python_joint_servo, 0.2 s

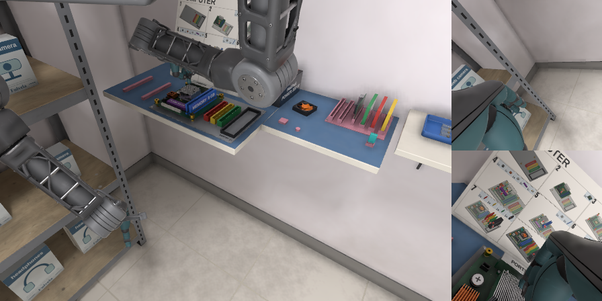R joints 14 8 -61 94 -32 -94 83, 438 -24 963, 14 -14 -98, 88 -44 19, 0, tips 21 44 80, 17 47 124, 6 43 74, -10 40 66. L joints -9 7 -83 44 -48 -63 145, 75 111 632, -1 0 -100, -88 -48 1, 96, tips 15 12 123, 21 -106 124, 4 -106 125, -13 -107 122. Torso joints 577. Camera -371 -267 1364, 76 11 -64, 15 -99 0
right.servo_j([0.245, 0.137, -1.057, 1.647, -0.559, -1.645, 1.448])
right.gripper.move(0.000)
right.move_thumb(0.021, 0.044, 0.080)
right.move_index(0.017, 0.047, 0.124)
right.move_middle(0.006, 0.043, 0.074)
right.move_ring(-0.010, 0.040, 0.066)
left.servo_j([-0.153, 0.128, -1.440, 0.775, -0.830, -1.098, 2.528])
left.gripper.move(0.096)
left.move_thumb(0.015, 0.012, 0.123)
left.move_index(0.021, -0.106, 0.124)
left.move_middle(0.004, -0.106, 0.125)
left.move_ring(-0.013, -0.107, 0.122)
torso.move(0.577)

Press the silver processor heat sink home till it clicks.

right.servo_j([0.219, 0.169, -1.079, 1.656, -0.612, -1.585, 1.525])
right.move_index(0.017, 0.048, 0.125)
right.move_ring(-0.010, 0.040, 0.067)
